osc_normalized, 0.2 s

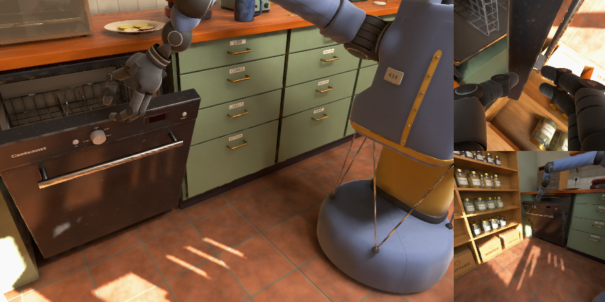R 986 -347 799, 61 -36 -71, -16 82 -55, 34, tips 0 -29 176, 15 27 178, -15 28 178. Camera 1193 523 1171, -47 -71 -52, -83 55 1

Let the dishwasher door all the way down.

[-0.017, -0.241, 0.147, 0.166, 0.124, -0.053, 0.55, 0.000, 0.000, 0.000, 0.000, 0.000, 0.000, 0.000, 0.000, 0.000]
